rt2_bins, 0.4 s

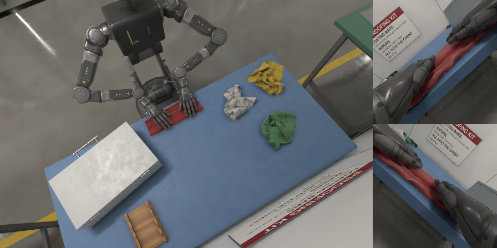R 480 -107 814, 37 12 -92, 89 24 39, 29, tips 55 104 74, 27 143 97, 4 153 102, -18 145 97, -40 123 85. L 479 59 812, 38 -12 -92, -89 22 -40, 29, tips 56 -104 75, 27 -141 100, 5 -153 102, -17 -144 97, -40 -122 85. Base. Camera 1054 -152 2019, -36 12 -92, 46 88 -6

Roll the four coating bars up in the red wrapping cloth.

0 147 128 127 128 128 128 177 128 128 128 128 128 128 128 128 128 128 128 128 128 128 128 147 128 126 128 128 128 179 128 128 128 128 127 127 128 128 128 128 128 128 128 128 129 128 128 128
